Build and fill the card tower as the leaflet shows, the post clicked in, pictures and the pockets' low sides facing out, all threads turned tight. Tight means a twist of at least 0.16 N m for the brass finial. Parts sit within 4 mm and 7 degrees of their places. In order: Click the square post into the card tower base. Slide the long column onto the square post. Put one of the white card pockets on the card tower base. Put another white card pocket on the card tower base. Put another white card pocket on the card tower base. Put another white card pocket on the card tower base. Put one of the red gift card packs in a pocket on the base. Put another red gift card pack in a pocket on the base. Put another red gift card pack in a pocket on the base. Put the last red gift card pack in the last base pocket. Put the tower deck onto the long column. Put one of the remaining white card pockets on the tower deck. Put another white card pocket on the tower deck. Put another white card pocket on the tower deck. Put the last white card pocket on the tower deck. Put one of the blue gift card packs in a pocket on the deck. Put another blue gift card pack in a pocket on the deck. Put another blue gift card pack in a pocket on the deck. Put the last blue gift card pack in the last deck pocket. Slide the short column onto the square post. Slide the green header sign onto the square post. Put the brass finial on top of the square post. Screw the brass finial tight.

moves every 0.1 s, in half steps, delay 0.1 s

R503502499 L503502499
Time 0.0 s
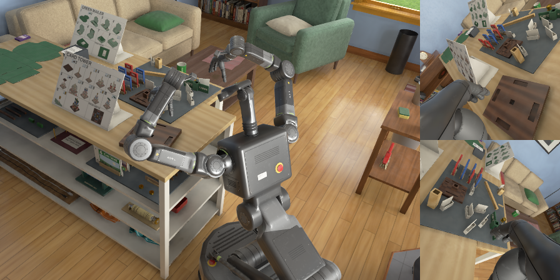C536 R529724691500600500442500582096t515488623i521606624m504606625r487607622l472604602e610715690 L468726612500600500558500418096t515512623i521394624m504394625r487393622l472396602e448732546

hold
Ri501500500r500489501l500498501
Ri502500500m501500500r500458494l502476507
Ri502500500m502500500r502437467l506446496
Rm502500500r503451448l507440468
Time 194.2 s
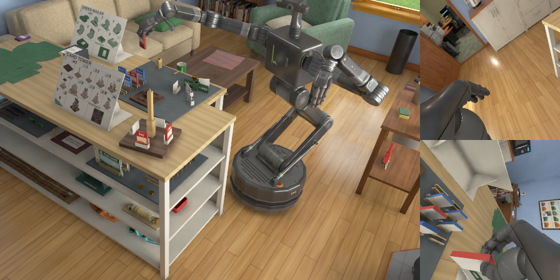C536 R424720791465581547420500440008t515533624i524555626m506557625r490543556l478542551e522702823 L636719631500600500547500588096t515512623i521394624m504394625r487393622l472396602e714715647

B531568452
B531569451
B532571450
B532571450
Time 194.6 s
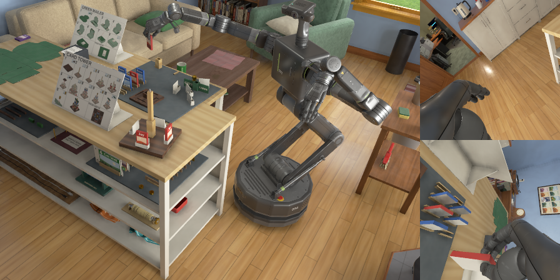C536 R434721790472581552412500452008t515533624i524555626m506557625r490543556l478542551e535702808 L622719601500600500559500581096t515512623i521394624m504394625r487393622l472396602e701715607

B532571451
Rt502512497m500495498 B532571450
B532570451
B531569451
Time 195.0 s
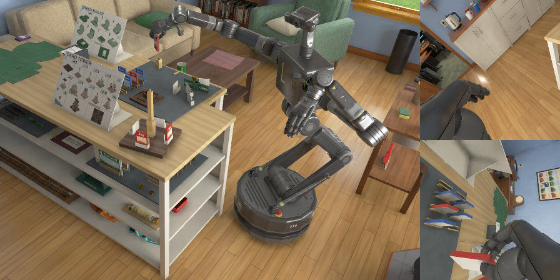C536 R444720786480581555406500465008t515534624i524555626m506557625r490543556l478542551e546702790 L603719573500600500570500571096t515512623i521394624m504394625r487393622l472396602e682715568

B531568452
B529566454
B528564456
B527562457
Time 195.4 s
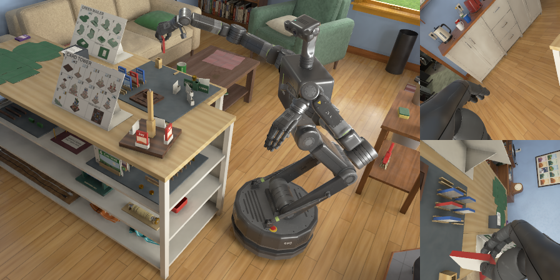C536 R453720782488581557402500478007t515534625i524556626m506557625r490543556l478542551e555702771 L581719549500600500579500561096t515512623i521394624m504394625r487393622l472396602e658715533

B527559459
B524555462
B523552463
B521548465
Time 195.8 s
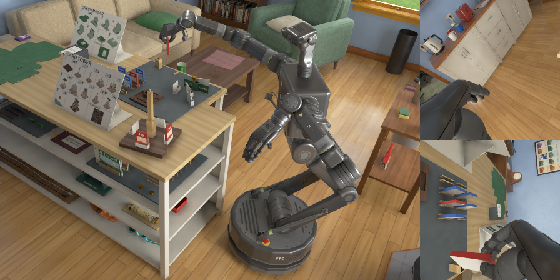C536 R459720778494581558401500488007t515534625i524556626m506557625r490543556l478542551e560702755 L562719533500600500585500553096t515512623i521394624m504394625r487393622l472396602e634715505

B520545469
B517540473
B515536475
B513532478
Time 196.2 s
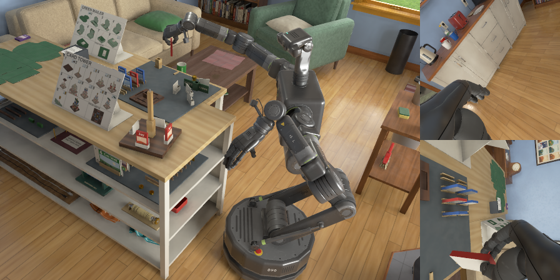C536 R465720773500581559400501499007t515534625i524556626m506557625r490543556l478542551e562702741 L542719519500600500590500544096t515512623i521394624m504394625r487393622l472396602e613715486

B511527481
B509522485
B507516489
B505511493
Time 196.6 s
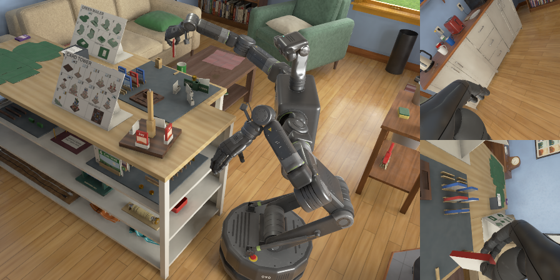C536 R467720771503581559400501504007t515534625i524556626m506557625r490543556l478542551e564702733 L532719513500600500592500539096t515512623i521394624m504394625r487393622l472396602e600715476

B502506496
Rt503512496i498493497 B501504498
B503506498
B507513496
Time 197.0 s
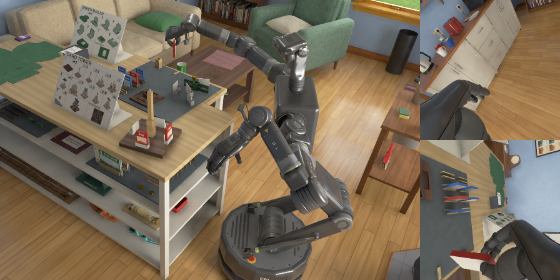C536 R468721771503581558400500505007t515534624i524556626m506557625r490543556l478542551e564702731 L530719512500600500592500538096t515512623i521394624m504394625r487393622l472396602e596715473

B510522493
B513530491
B517536489
B520542487
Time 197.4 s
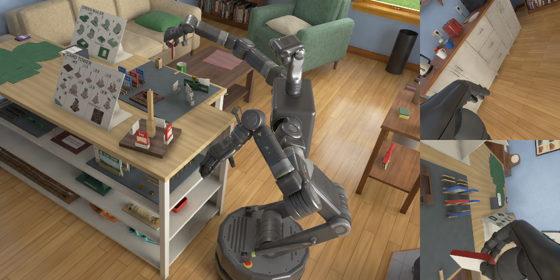C536 R466721765504581558400500507007t515534624i524556626m506557625r490543556l478542551e561702724 L522719505500600500593500536096t515512623i521394624m504394625r487393622l472396602e589715466

B523547485
B525552484
B527557483
B529562481
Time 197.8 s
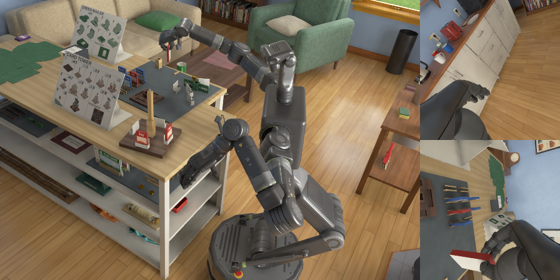C536 R461720754507581558401500511007t515534624i524556626m506557625r490543556l478542551e554702709 L508719493500600500595500533096t515512623i521394624m504394625r487393622l472396602e572715450

B531564480
B532565480
B532566479
B532567479
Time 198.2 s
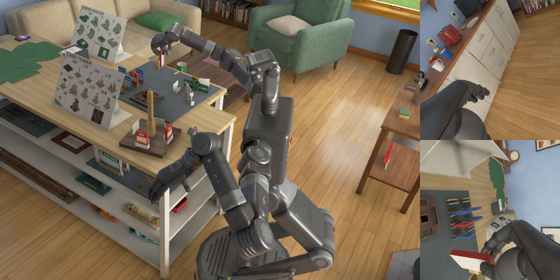C536 R451721737510581557401501517007t515534624i524556626m506557625r490543556l478542551e543702688 L481719473500600500596500527096t515512623i521394624m504394625r487393622l472396602e546715428

B532567480
B532566480
B531563480
B529560481
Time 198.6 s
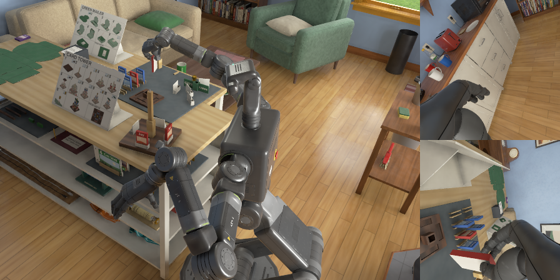C536 R444720722513581557402500522007t515534624i524556626m506557625r490543556l478542551e531702667 L460719457500600500598500522096t515512623i521394624m504394625r487393622l472396602e518715407

B527556483
B525553484
B522547485
B520541487
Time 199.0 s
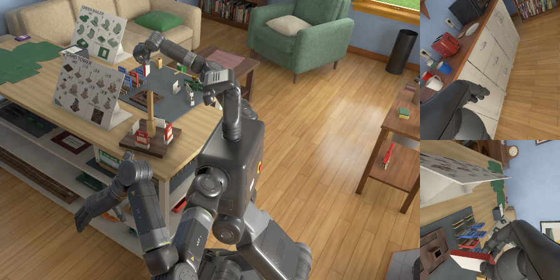C536 R433721707517581556404501528007t515534624i524556626m506557625r490543556l478542551e519702649 L434719442500600500599500516096t515512623i521394624m504394625r487393622l472396602e493715390

B517535489
B513528492
B509520494
B506513496
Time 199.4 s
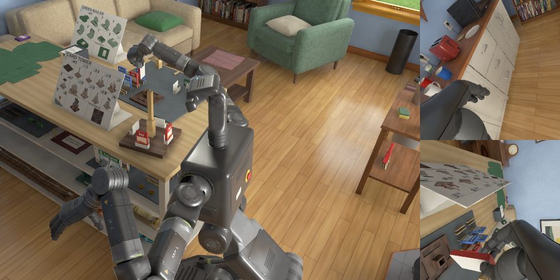C536 R428720700518581556405501530007t515534624i524556626m506557625r490543556l478542551e511702638 L421719434500600500599500513096t515512623i521394624m504394625r487393622l472396602e477715380

hold
hold
hold
Rt501512497
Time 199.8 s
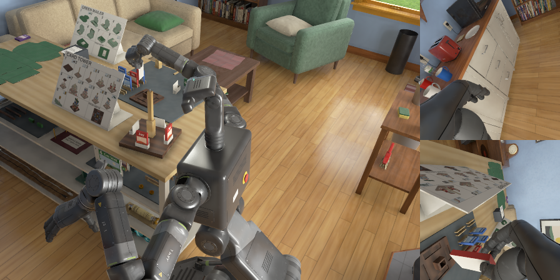C536 R427720699519581556405501531007t515534624i524556626m506557625r490543556l478542551e510702636 L419719433500600500599500512096t515512623i521394624m504394625r487393622l472396602e473715378

hold
hold
hold
hold
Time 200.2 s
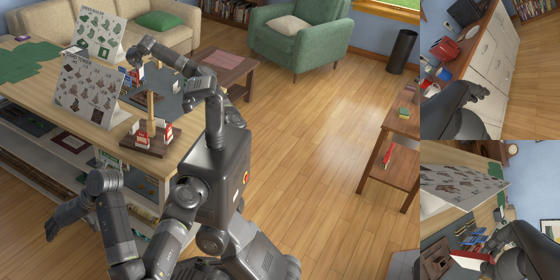C536 R428721699519581556405500531007t515534625i524556626m506557625r490543556l478542551e510702636 L419719434500600500599500512096t515512623i521394624m504394625r487393622l472396602e473715378

R508498486
R519494473501500498500
R535502452502502496500
R545516435503502495500
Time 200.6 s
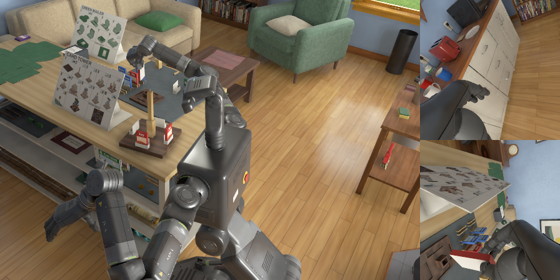C536 R430720696519581556405501531007t515534625i524556626m506557625r490543556l478542551e512702637 L419719434500600500599500512096t515512623i521394624m504394625r487393622l472396602e473715378

R555530419503504495500
R554536410501504494500
R545544402502504492500
R530546397502504492500
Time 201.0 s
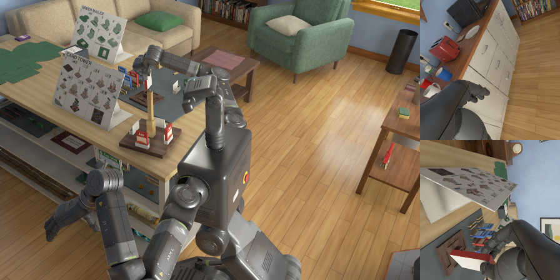C536 R440725680523579557406503533007t515534625i524556626m506557625r490543556l478542551e525706640 L419719434500600500599500512096t515512623i521394624m504394625r487393622l472396602e473715378

R502550395502504492500e494502499
R474548398502504492500
R447546405502504492500
R434548414502504492500
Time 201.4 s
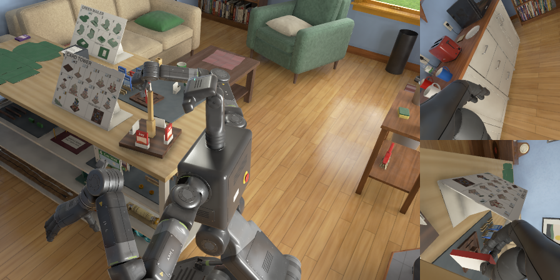C536 R440734660528576558407507535007t515534625i524556626m506557625r490543556l478542551e526707641 L419719434500600500599500512096t515512623i521394624m504394625r487393622l472396602e473715378

R425552424502502492500
R428560432501502494500e410510470
R442568445502502496500
R458570461
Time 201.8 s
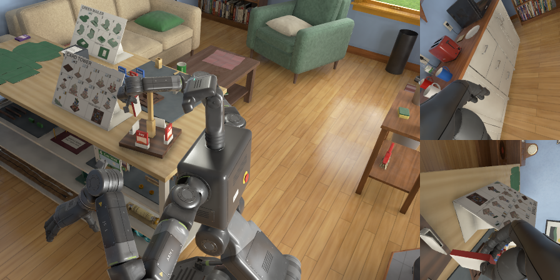C536 R426744645533574558408512537007t515534625i524556626m506557625r490543556l478542551e508709636 L419719434500600500599500513096t515512623i521394624m504394625r487393622l472396602e473715378

R479564479501500498500
R491548491
R498526499
hold
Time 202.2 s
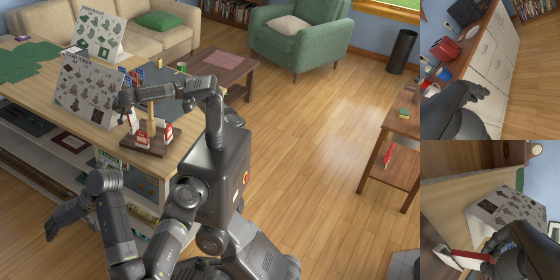C536 R422754641534573559408512538007t515534625i524556626m506557625r490543556l478542551e501714633 L419719434500600500599500512096t515512623i521394624m504394625r487393622l472396602e473715378

Rt502512496i499494498m500494497
R502502501
hold
hold
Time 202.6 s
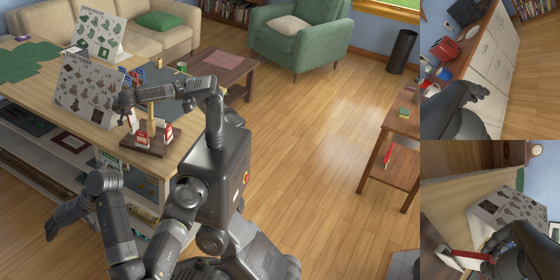C536 R422756641534574559408512538007t515534624i525556626m507557625r490543556l478542551e501714633 L419719434500600500599500512096t515512623i521394624m504394625r487393622l472396602e473715378

hold
R502502501
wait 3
R503502499502500501500
R507506499503500503500
R510508498505502504500
R511510496506502507500
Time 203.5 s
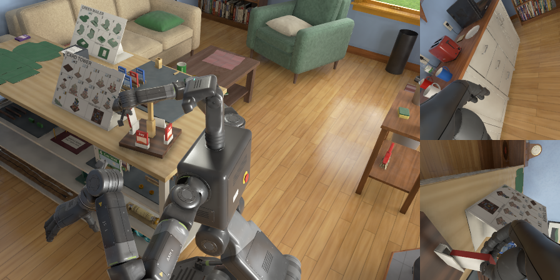C536 R422756641533573559408511538007t515534624i525556626m507557625r490543556l478542551e501715633 L419719434500600500599500512096t515512623i521394624m504394625r487393622l472396602e473715378

R508510497
R505512498
R504514500
R503516499
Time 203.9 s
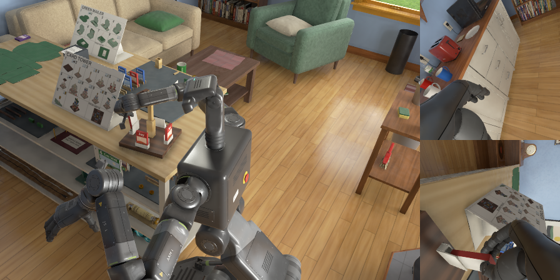C536 R424757640531573561408507539007t515534624i525556626m507557625r490543556l478542551e503716634 L419719434500600500599500512096t515512623i521394624m504394625r487393622l472396602e473715378

R503516499
R499512497
R498506495499500502500
R500502496497500505500
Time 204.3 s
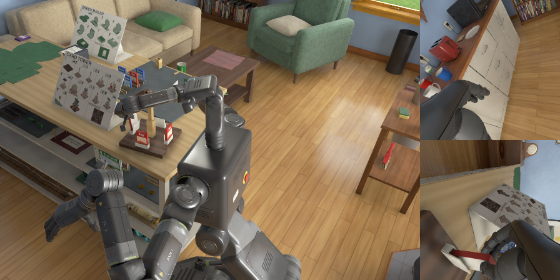C536 R424760640532573561408507539007t515534624i525556626m507557625r490543556l478542551e503717634 L419719434500600500599500512096t515512623i521394624m504394625r487393622l472396602e473715378

R506504501495498511500
R511506505494498513500
R510508507493500510500
R507510508494500508500
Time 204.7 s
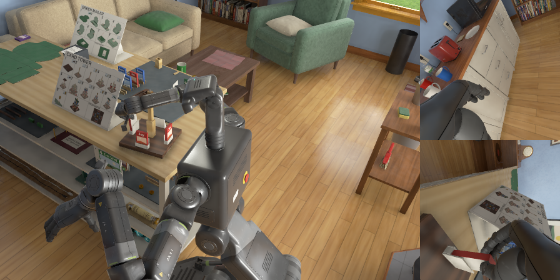C536 R425761640527576559407503538007t515534624i525556626m507557625r490543556l478542551e506718635 L419719434500600500599500512096t515512623i521394624m504394625r487393622l472396602e473715378

R506512507495500506500
R506514507497500505500
R503514503497500505500e509498504
R503514503
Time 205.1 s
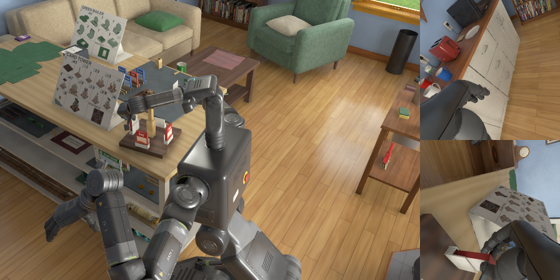C536 R426763641523579556407500538007t515534624i525556626m507557625r490543556l478542551e509719636 L419719434500600500599500512096t515512623i521394624m504394625r487393622l472396602e473715378

R501512503
R500510500t503512496i498494498
hold
hold
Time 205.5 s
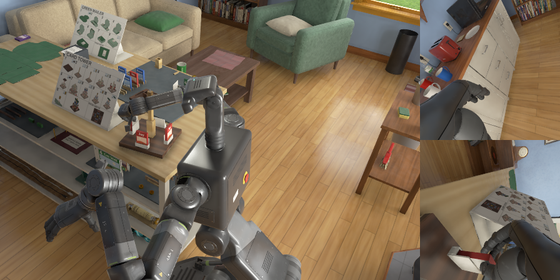C536 R426765641522580556407499538007t515534624i524556626m507557625r490543556l478542551e510719637 L419719434500600500599500512096t515512623i521394624m504394625r487393622l472396602e473715378

hold
Rt501508498i499496499m499496498
Rt500502500i500499500m500499500
Rt500499500i500501500m500501500
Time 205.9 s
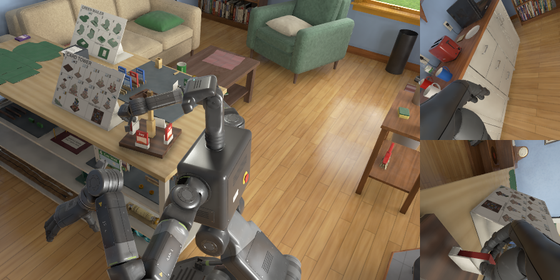C536 R426765641522580556407499538008t516534624i524557626m506557625r490543556l478542551e510719637 L419719434500600500599500512096t515512623i521394624m504394625r487393622l472396602e473715378

Rt500499500i500501500m500502500
Rt500498500i500502500m500502500
Rt500498500i500503500m500503500
Rt500495500i500508500m500506500r500499502l500499501
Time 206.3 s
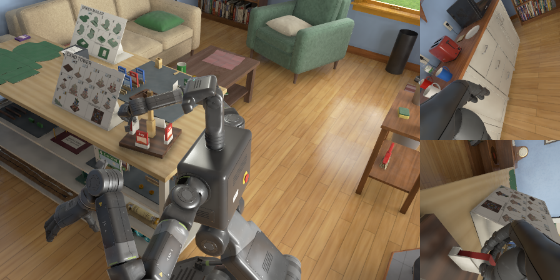C536 R426765641522580556407499538012t515531625i524559626m507559625r490543556l478542551e510719637 L419719434500600500599500512096t515512623i521394624m504394625r487393622l472396602e473715378

Rt500497500i500506499r500497503l501498505
Rt500499500r500499505l500499503
Rr500499503l501499505
R499498497r500500502l501499504
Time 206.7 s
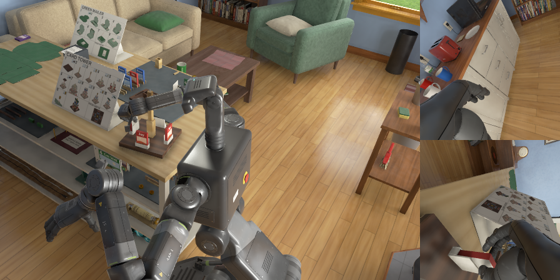C536 R426765641522580556407499538021t515528625i524565625m507564625r490541560l478540555e510719637 L419719434500600500599500512096t515512623i521394624m504394625r487393622l472396602e473715378

R498488490r500500502
R496472480r500500502l500499502
R501452470r500500502
R509436460t500498500i499502500m500502500r500500502l500500501
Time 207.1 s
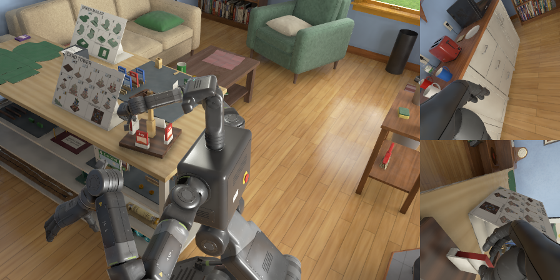C536 R425761638522580556407498538021t515529625i524565625m507565625r490541563l478539559e509718636 L419719434500600500599500512096t515512623i521394624m504394625r487393622l472396602e473715378

R522422453r500500502
R530414450r500500502e498460499
R533410447e494452495
R535410448
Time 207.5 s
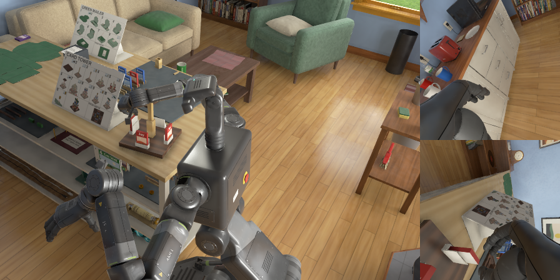C536 R429748630521580556407498538025t515527625i523567625m507566625r490541565l478539559e508713636 L419719434500600500599500512096t515512623i521394624m504394625r487393622l472396602e473715378

R535410448
R535416452e493446490
R531424457e497430488
R527436464e503424484
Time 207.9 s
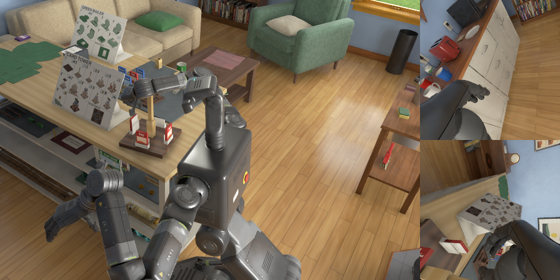C536 R436728619521580556407498538025t515527625i523567625m507567625r490541565l478539559e507703635 L419719434500600500599500513096t515512623i521394624m504394625r487393622l472396602e473715378

R519452473e507434485
R514470484e507456490
R506488492e503474493
Re501492498
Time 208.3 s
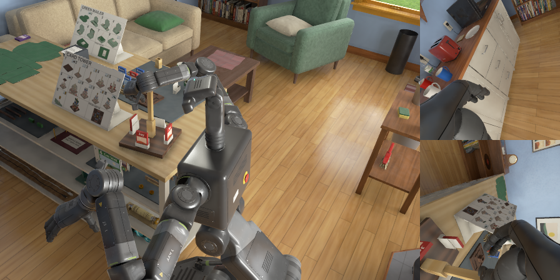C536 R440719614522580556407499538025t515527625i523567625m507567625r490541565l478539559e508691632 L419719433500600500599500512096t515512623i521394624m504394625r487393622l472396602e473715378

R500502500
hold
R501502503
B499498502
B496494506
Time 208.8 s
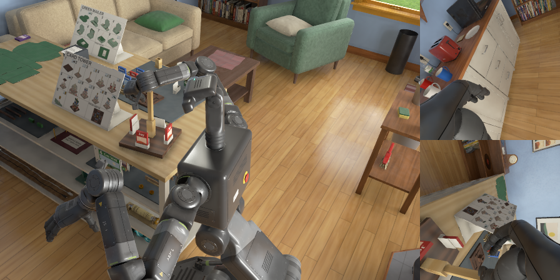C536 R440718614522580556407499538025t515527625i523567625m507567625r490541565l478539559e508690632 L419719434500600500599500512096t515512623i521394624m504394625r487393622l472396602e473715378

B491488511
B486483516
B483477521
B479471527
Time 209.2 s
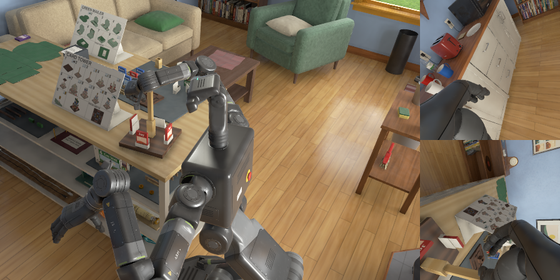C536 R441718614520580557406499535025t515527625i523567625m507567625r490541565l478539559e509690634 L425719433500600500599500515096t515512623i521394624m504394625r487393622l472396602e481715379

B476466532
B472462536
R505502503 B470457540
B467453543
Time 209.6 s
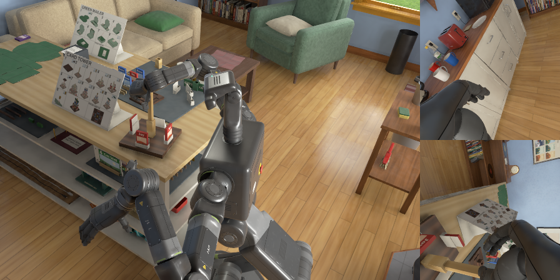C536 R446718615515580558404499527025t515527625i523567625m507567625r490541565l478539559e512690641 L446719433500600501597499524096t515512623i521394624m504394625r487393622l472396602e507715385

B464449548
B462446550
B461443553
B459440555
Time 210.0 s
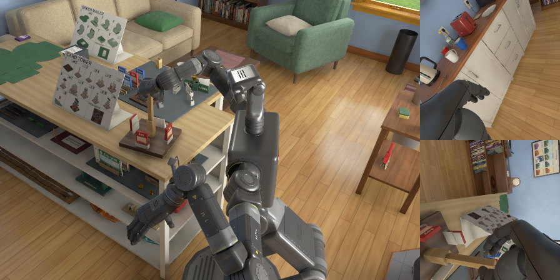C536 R454718616507580560401499514025t515527625i523567625m507567625r490541565l478539559e515690652 L478719436500600501593500537096t515512623i521394624m504394625r487393622l472396602e544715397

B458439557
B457438557
B457437559
B457437558
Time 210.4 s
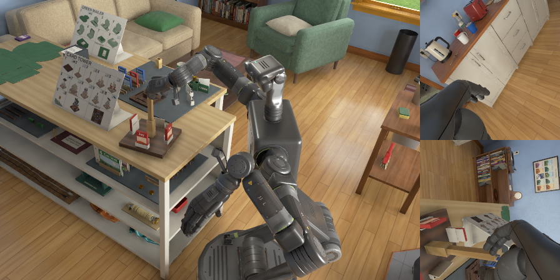C536 R461719622498580560400499498025t515527625i523567625m507567625r490541565l478539559e517690665 L515719448500600500586500551096t515512623i521394624m504394625r487393622l472396602e587715419

B457437558
B458439556
B459440556
B460441555
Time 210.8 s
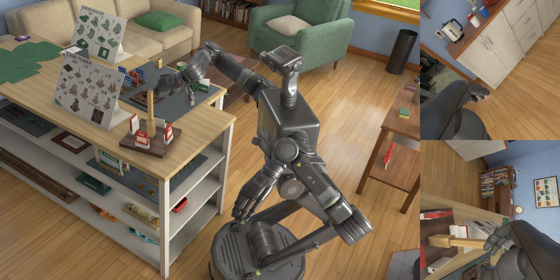C536 R469718627487580559402498481025t515527625i523567625m507567625r490541565l478539559e516690679 L551718465500600500576500565096t515512623i521394624m504394625r487393622l472396602e626715448

B462444552
B464449548
B465452545
B468456541
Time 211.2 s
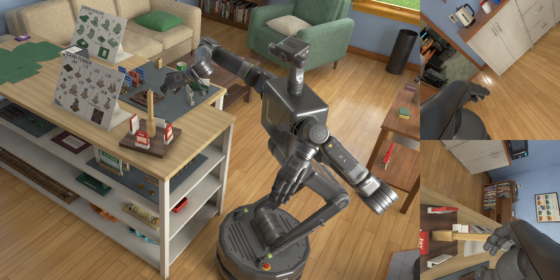C536 R475718633479580556406499466025t515527625i523567625m507567625r490541565l478539559e513690692 L580719485500600500565500576096t515512623i521394624m504394625r487393622l472396602e657715480

B472460537
B475464534
B478470529
B481475524
